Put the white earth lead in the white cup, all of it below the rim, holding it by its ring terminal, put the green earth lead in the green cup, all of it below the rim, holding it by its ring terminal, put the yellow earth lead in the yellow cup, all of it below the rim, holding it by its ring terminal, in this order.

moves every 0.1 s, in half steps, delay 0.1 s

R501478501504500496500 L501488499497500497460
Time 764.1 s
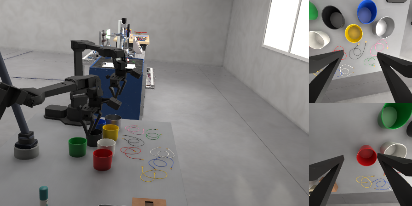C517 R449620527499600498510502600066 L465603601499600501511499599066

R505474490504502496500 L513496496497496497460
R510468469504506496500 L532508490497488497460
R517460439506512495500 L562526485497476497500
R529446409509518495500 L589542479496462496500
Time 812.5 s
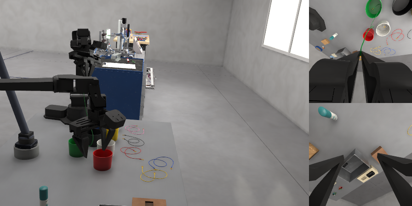C517 R468604454508600503564492576066 L438574553514586450553536577002

L467554500516528494500
L472556490516530494500
L477562483517532492500
L480564478519532491500
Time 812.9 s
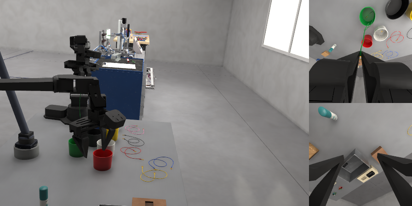C517 R468604454508600503564492576066 L434584553510590458565526571002

L482564474519534491500
L484566474520536493500
L487570479520538493500
L489572485520540493500
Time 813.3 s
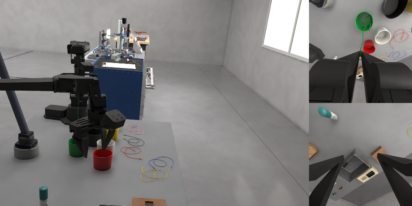C517 R468604454508600503564492576066 L431595549507594467578515560002

L490574492522542494500
L490580498523544493500
L491582505524546494500
L492584510523546496500
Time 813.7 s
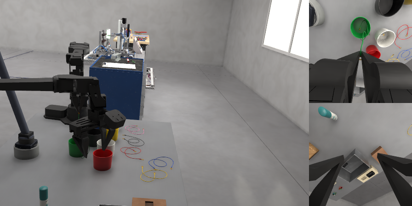C517 R468604454508600503564492576066 L430608548504598478591506542002

L496586514521548497500
L499588514520546498500
L502588514514544498500
L504588513509542498500
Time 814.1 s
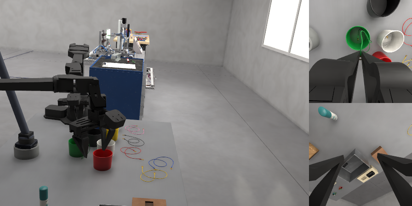C517 R468604454508600503564492576066 L430623550501600491599500517002

L507586510502540496500
L508586506499538496500
L510586502497534497500
L508584500497530497500
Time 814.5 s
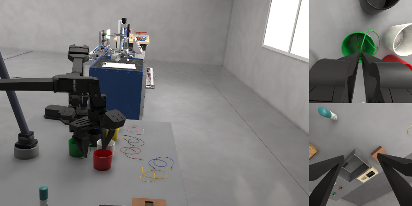C517 R468604454508600503564492576066 L430638552501600493600499494002

L508572500499524499500
L507556499499516499500
L506532500499510499500
hold
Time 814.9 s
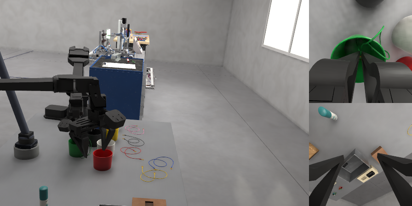C517 R468604454508600503564492576066 L430650552501600494598498481002

hold
L506496497
hold
hold
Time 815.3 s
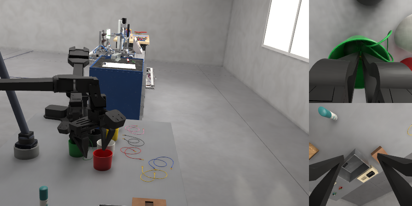C517 R468604454508600503564492576066 L430651552501600494598498479002

L507466493496500498500
L508436490493500498500
L508396490492500497500
L508358485
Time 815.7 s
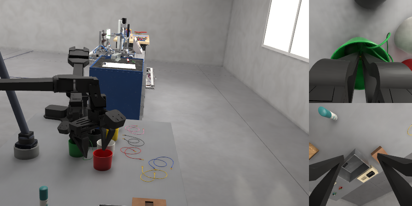C517 R468604454508600503564492576066 L430650553500600496598499479002

L504338483488502495500
L497332481486504496500
L490332480479504495500
L486332478471504494500
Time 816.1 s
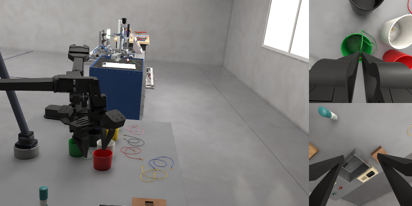C517 R468604454508600503564492576066 L431630552501600494598497479002

L481332479462504494500
L480330481458504492500
L477326486455502492500
L471324491454502490500
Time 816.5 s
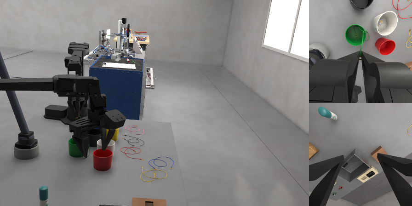C517 R468604454508600503564492576066 L428610549504598479597491478002

L470324500452500492500
L473324506452500492500
L478326512455500492500
L482330513455500492500
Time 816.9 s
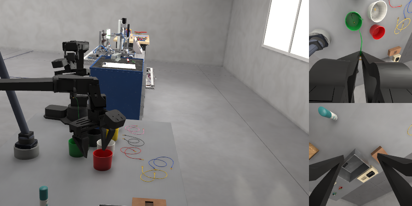C517 R468604454508600503564492576066 L424588549508591460597483480002

L486344515458500492500
L489362515462500494500
L491388514469500496500
L494412511475500496500
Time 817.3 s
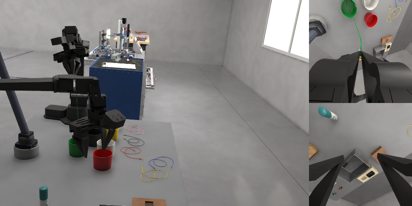C517 R468604454508600503564492576066 L423569550511583445596477484002

L495436510
hold
L495458507
hold
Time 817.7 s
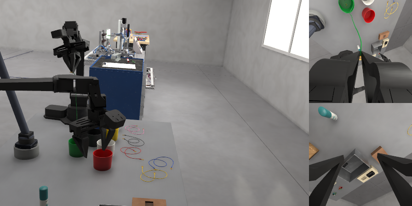C517 R468604454508600503564492576066 L423564551512580441596475485002

hold
hold
hold
hold
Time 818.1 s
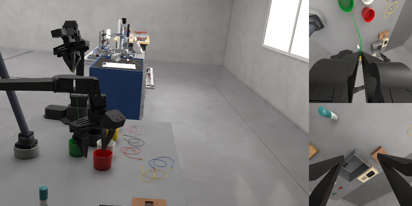C517 R468604454508600503564492576066 L423563551512580441596475485002

hold
hold
hold
hold
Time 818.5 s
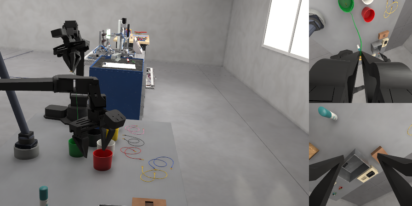C517 R468604454508600503564492576066 L423563551512580441596475485002

hold
hold
L495478512494500500500
L498488518497500500500
L500496524499498501500
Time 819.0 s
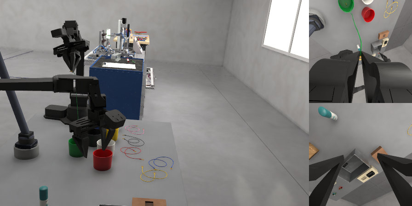C517 R468604454508600503564492576066 L423563551512580441596475485002

L503504527500498500500
L507508526501496501500
L513510523501494501500
L526528520505488506500
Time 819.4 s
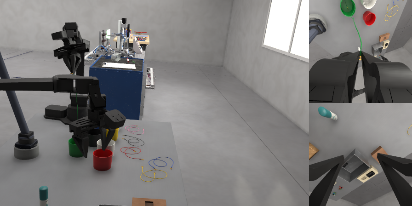C517 R468604454508600503564492576066 L423567553512582444596476484002

L539548516509480510500
L549562510512468516500
L557568500513458521500
L558570483513450523500
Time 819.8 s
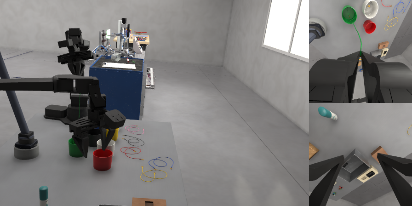C517 R468604454508600503564492576066 L428575555512586450598483494002

L557568470511444528500
L552570459511438530500
L544566450508432533500
L523566445508428533500
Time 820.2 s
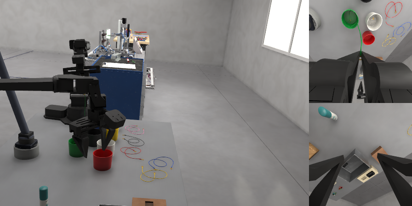C517 R468604454508600503564492576066 L436589551512592462597498525002

L499568445508426533500
L471574459511424533500
L446578479512422532500
L434576511513416529500
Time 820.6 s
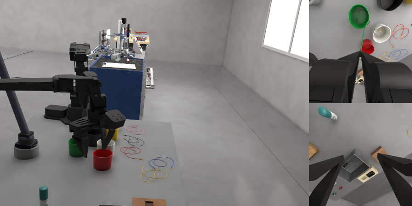C517 R468604454508600503564492576066 L437603544508596474576511564002

L437578543514410528500
L463584563516400524500
L489582569515392519500
L516580550508388515500
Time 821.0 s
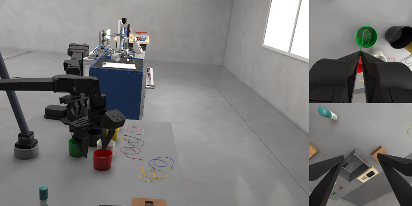C517 R468604454508600503564492576066 L428619550503599487531511594002

L531586526504390510500
L531588499498400507500
L518596481498416507500
L504598478497434505500
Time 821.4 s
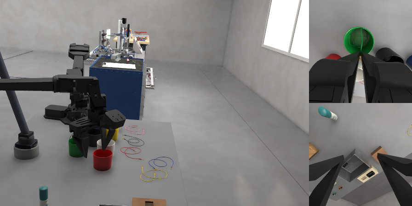C517 R468604454508600503564492576066 L431633554502600493471508595002

L497592481497448503500
L495576488497464503500
L493554493499480501500
L493530495497490500500
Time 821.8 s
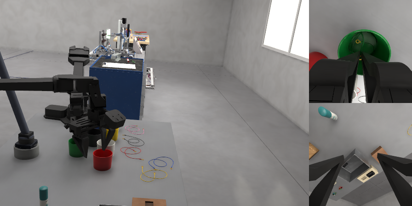C517 R468604454508600503564492576066 L431648552502600493445507583002

L493512495497496500500
hold
hold
hold
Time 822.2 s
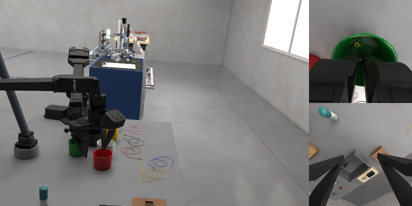C517 R468604454508600503564492576066 L431651551502600493442507581002

hold
hold
hold
L497494497499500499511
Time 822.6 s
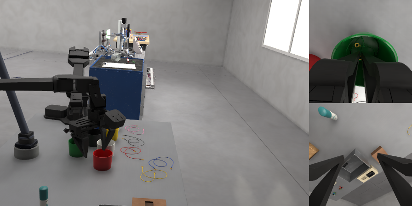C517 R468604454508600503564492576066 L431651551502600493442507581002

hold
hold
hold
hold
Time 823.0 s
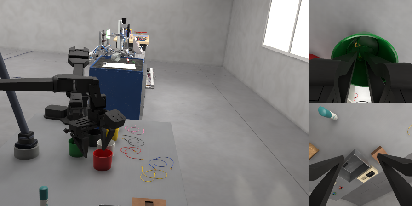C517 R468604454508600503564492576066 L431651552503600493442507581013

hold
hold
L497466494497500500500
L499438490494500500500
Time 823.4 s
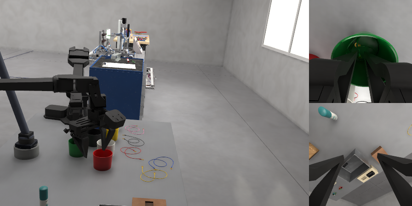C517 R468604454508600503564492576066 L431651552503600493442507581013

L503402489492498500500
L512370484486492499507
L538372479484480501500
L571392474484466503500
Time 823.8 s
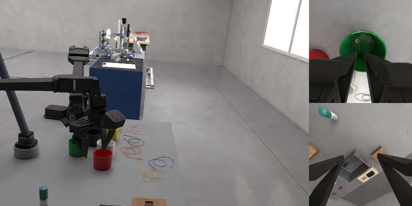C517 R468604454508600503564492576066 L431642552502600494441506581018

L604420469484454506500
L627440464481446506500
L635466462483444508500
L638478456481444509500
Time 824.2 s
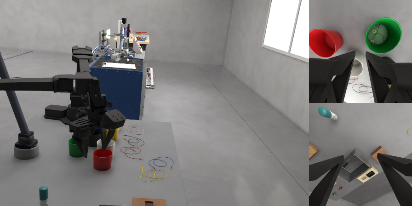C517 R468604454508600503564492576066 L445632548501599488424508564020

L638480456481444509500
L640482458481444509500
L638490459481446509500
L635502459480450507500
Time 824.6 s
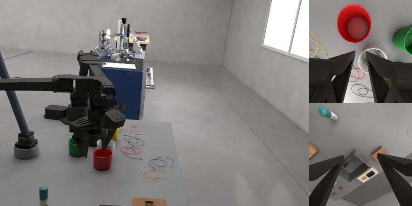C517 R468604454508600503564492576066 L466633543500598481407507537020

L631518460480454507500
L628528463480458507500
L622536463481462506500
L615536467486466505500
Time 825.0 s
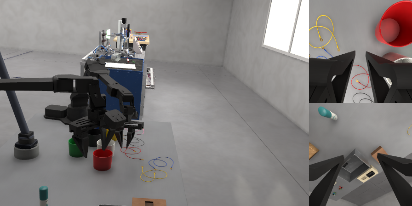C517 R468604454508600503564492576066 L485639538500596474401503513020

L602530470489474502500
L586520473490480501500
L568508477
L552496483492492497500
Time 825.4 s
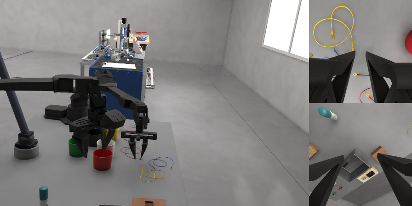C517 R468604454508600503564492576066 L500648535501595470400500499020

L535486488
hold
hold
hold
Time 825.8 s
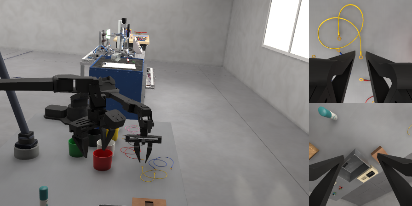C517 R468604454508600503564492576066 L504650534501595469400500497020

hold
L507480493495492497500
L505488490493488495500
L505496490495486497500
L503498492496488496500
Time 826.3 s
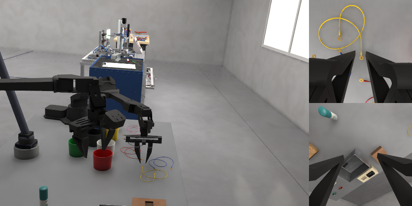C517 R468604454508600503564492576066 L504651533502595469400500494020

L502492490496490496500
L500498492
hold
L499486493
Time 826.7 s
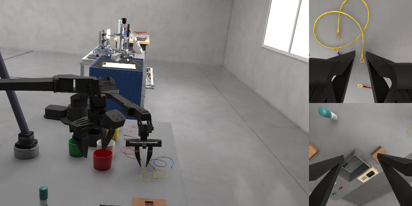C517 R468604454508600503564492576066 L505655533504595469401500488020

hold
hold
hold
L499480493497500497479
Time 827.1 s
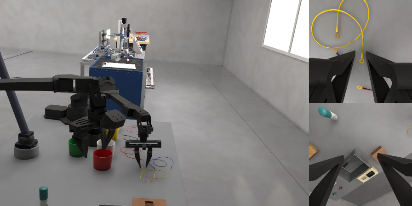C517 R468604454508600503564492576066 L505656533504595469401501488021

hold
hold
hold
hold
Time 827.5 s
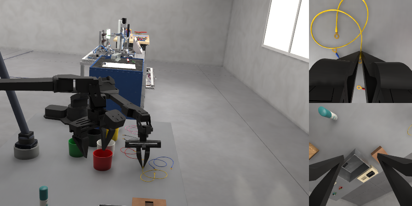C517 R468604454508600503564492576066 L505656533504595469401501488003

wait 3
L506462495495498497500
L510442493492498494500
L510418496489502488500
L510390496485508481500
L507352493478516469500
L503328489472522460500
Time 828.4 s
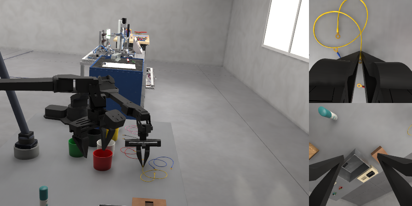C517 R468604454508600503564492576066 L505653533506595468401502489002

L499314490470526454500
L493308493469526453500
L488306492470526452500
L485306492470524452500
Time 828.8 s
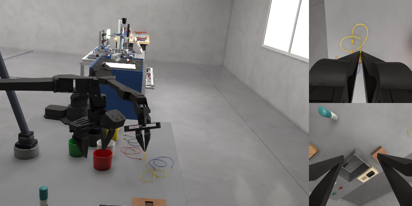C517 R468604454508600503564492576066 L505633533518588456402521501002

L483306493472524450500
L483308493473524449500
L483310493474522448500
L485310495474520448500
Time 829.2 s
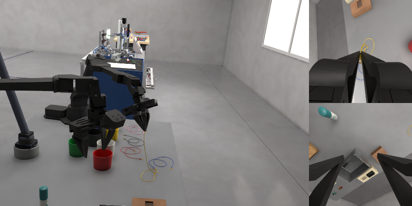C517 R468604454508600503564492576066 L504610532531576443410544509002

L485304498474518448500
L486296499473518446500
L484294503475516445500
L484288503473514443500
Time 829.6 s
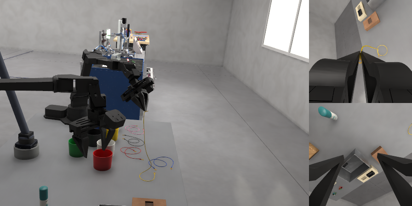C517 R468604454508600503564492576066 L503589531542562433425565513002

L480286507472512442500
L478290509472510442500
L478292512475508442500
L481296515475506442500
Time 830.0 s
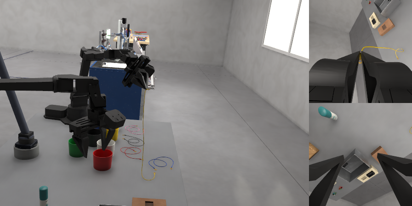C517 R468604454508600503564492576066 L503565531550543425446583511002

L482302513476504443500
L482308513477504445500
L479314516480502445500
L478330520484502450500
